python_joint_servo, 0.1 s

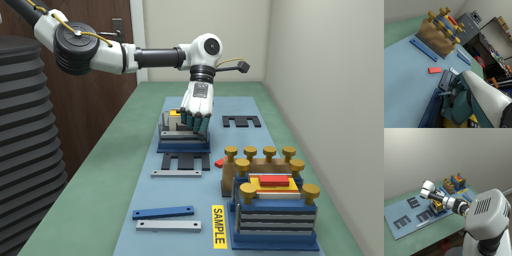R joints 15 49 62 22 -107 119, 274 -668 50, 0 12 -99, -81 -58 -7, 7, tips 17 31 107, 18 60 108, 7 45 63, -10 44 56, -22 42 51. Torso joints 385. Base. Camera -269 -1129 398, 68 61 -41, 67 -75 -1
arm.servo_j([0.260, 0.862, 1.080, 0.383, -1.867, 2.070])
arm.gripper.move(0.007)
arm.move_thumb(0.017, 0.031, 0.107)
arm.move_index(0.018, 0.060, 0.108)
arm.move_middle(0.007, 0.045, 0.063)
arm.move_ring(-0.010, 0.044, 0.056)
arm.move_little(-0.022, 0.042, 0.051)
torso.move(0.385)
base.move(0.000, 0.000, 0.000)

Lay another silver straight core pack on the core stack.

arm.servo_j([0.262, 0.860, 1.079, 0.380, -1.867, 2.072])
arm.gripper.move(0.000)
arm.move_thumb(0.018, 0.034, 0.106)
arm.move_index(0.019, 0.056, 0.107)
arm.move_ring(-0.010, 0.043, 0.056)
arm.move_little(-0.021, 0.041, 0.052)
